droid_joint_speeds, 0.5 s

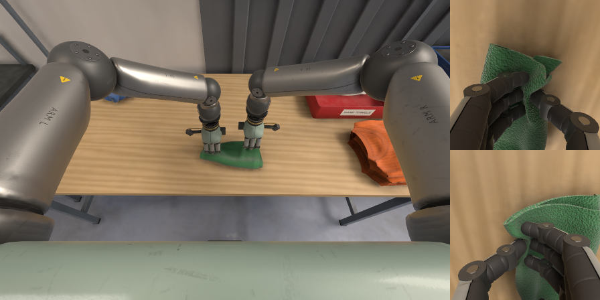R joints 92 16 -122 80 -60 7 -24, 574 -108 848, 1 0 -100, -100 1 -1, 2, tips 0 -7 143, 23 5 144, 0 13 147, -23 5 145. L joints 92 8 -124 77 -57 9 -19, 559 50 834, 0 -1 -100, 100 -1 0, 7, tips 0 16 145, 23 -5 146, 0 -9 146, -23 -4 146. Torso joints 784. Base. Head 0 57. Camera 126 -1 1496, 54 0 -84, 0 -100 0

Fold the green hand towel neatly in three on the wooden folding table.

[0.00, 0.00, 0.00, 0.00, 0.00, 0.00, 0.00, 1.00, 0.000, 0.000, 0.000, 0.000, 0.000, 0.000, 0.000, 0.000, 0.000, 0.000, 0.000, 0.000, 0.00, -0.01, 0.00, -0.01, 0.00, 0.01, 0.00, 0.76, 0.000, 0.050, 0.011, 0.000, -0.050, 0.006, 0.000, -0.047, 0.006, 0.000, -0.054, 0.006, 0.000, 0.000, 0.000, 0.000, 0.00, 0.00]
